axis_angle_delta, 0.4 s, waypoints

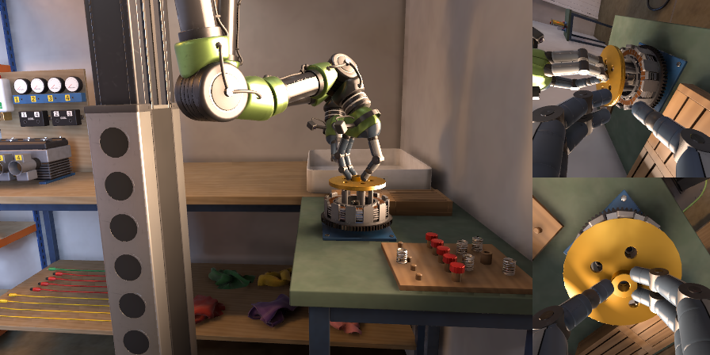R 392 27 987, -4 3 -100, -80 59 4, 16, tips 0 -16 144, 12 17 146, -12 17 146. L 362 173 1015, 9 -87 -48, -20 46 -87, 21, tips 0 20 145, 12 -18 146, -12 -18 146. Base. Camera 296 -873 1167, -13 97 -20, 99 12 -3

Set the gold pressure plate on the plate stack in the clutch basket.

right position: -0.1 0.1 -0.9; rotation: 0.18 0.11 0.98 0.1; gripper: 0.2; thumb: 0.0 1.8 -0.8; index: 0.0 -1.5 -0.6; middle: 0.0 -1.5 -0.6
left position: 0.0 0.0 0.0; gripper: 2.1; thumb: 0.0 0.0 0.0; index: 0.0 0.0 0.0; middle: 0.0 0.1 0.0
base: 0.0 0.0 0.0
